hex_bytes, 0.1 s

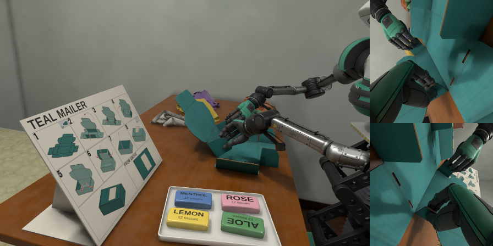R 229 378 1094, -67 72 19, -24 3 -97, 0, tips 16 41 122, 21 53 124, 5 54 124, -13 53 122, -28 52 110. L 171 378 873, -67 72 19, -29 -2 -96, 0, tips 16 -42 123, 21 -54 125, 4 -54 125, -13 -53 122, -28 -53 109. Base. Camera 434, 2 32 95, 100 -5 0

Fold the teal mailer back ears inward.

800800800800800800FFF8008008008008008008008008008008008008008008008087F5803800800800FFF800800800800800800800800800800800800800800800800800800
